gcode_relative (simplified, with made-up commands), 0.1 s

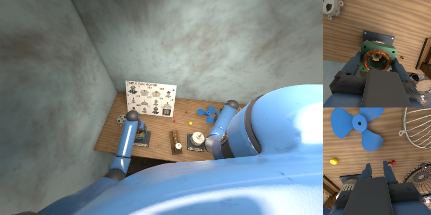R 324 -589 908, 0 0 -100, -42 -91 0, 36. L 449 19 939, 0 0 -100, -47 -88 0, 88. Base. Camera 95 -24 1757, 50 -19 -84, -35 -94 0

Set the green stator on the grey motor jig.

T2 G91 G1 X0.0 Y0.0 Z0.0 A0.0 B0.0 C0.0 S94.0
